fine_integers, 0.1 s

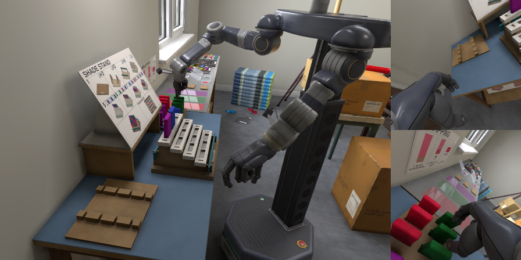R 411 -503 132, -5 -8 -100, -40 -91 9, 40, tips 15 19 124, 24 74 125, 7 74 125, -9 40 66, -21 39 59. L 503 328 183, 0 0 -100, -98 21 0, 58, tips 15 -10 124, 24 -84 126, 7 -83 126, -10 -40 66, -21 -39 60. Base. Camera 860 795 644, -35 -81 -47, -92 38 5
41114,-50267,13154,29923,-6322,-437,3983,1502,1939,12389,2395,7429,12510,656,7415,12519,-950,4014,6556,-2111,3884,5950,50298,32782,18250,-19788,24389,13,5803,1531,-1033,12421,2390,-8356,12577,667,-8315,12551,-1015,-4029,6578,-2143,-3884,5951,0,0,0

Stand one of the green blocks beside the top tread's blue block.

40728,-51111,12392,29806,-6705,-361,3954,1511,1942,12391,2392,7433,12507,650,7360,12538,-952,4017,6571,-2090,3884,5952,50286,32813,18198,-19796,24401,10,5824,1521,-1064,12420,2388,-8375,12577,663,-8282,12550,-1019,-4035,6597,-2078,-3848,5972,2,24,1
